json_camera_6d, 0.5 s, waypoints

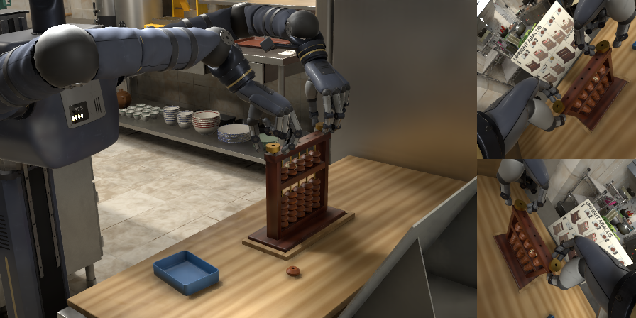R 67 -26 1196, 2 94 34, 99 3 -16, 35, tips 15 22 125, 24 72 125, 6 72 125, -10 40 65, -22 39 58. L 181 -75 1320, 3 94 35, -45 -30 84, 34, tips 15 -22 124, 24 -72 125, 6 -71 126, -10 -40 66, -22 -40 59. Base. Camera 614, -3 -94 -34
{"right": {"position": [0.067, -0.026, 1.196], "rotation": [0.161, -0.337, 0.928, 0.987, 0.033, -0.160], "gripper": 0.035, "thumb": [0.015, 0.022, 0.125], "index": [0.024, 0.072, 0.125], "middle": [0.006, 0.072, 0.125], "ring": [-0.010, 0.040, 0.065], "little": [-0.022, 0.039, 0.058]}, "left": {"position": [0.181, -0.075, 1.320], "rotation": [-0.891, 0.182, -0.416, -0.453, -0.297, 0.840], "gripper": 0.034, "thumb": [0.015, -0.022, 0.124], "index": [0.024, -0.072, 0.125], "middle": [0.006, -0.071, 0.126], "ring": [-0.010, -0.040, 0.066], "little": [-0.022, -0.040, 0.059]}, "base": [0.000, 0.000, 0.000]}

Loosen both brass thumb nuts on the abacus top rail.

{"right": {"position": [0.068, -0.026, 1.196], "rotation": [0.889, -0.172, 0.424, 0.457, 0.289, -0.842], "gripper": 0.012, "thumb": [0.015, 0.035, 0.125], "index": [0.024, 0.060, 0.125], "middle": [0.006, 0.060, 0.125], "ring": [-0.010, 0.040, 0.066], "little": [-0.022, 0.039, 0.059]}, "left": {"position": [0.182, -0.075, 1.320], "rotation": [-0.880, -0.141, 0.453, 0.474, -0.315, 0.822], "gripper": 0.012, "thumb": [0.015, -0.033, 0.124], "index": [0.024, -0.060, 0.125], "middle": [0.006, -0.059, 0.126], "ring": [-0.010, -0.040, 0.066], "little": [-0.022, -0.039, 0.060]}, "base": [0.000, 0.000, 0.000]}
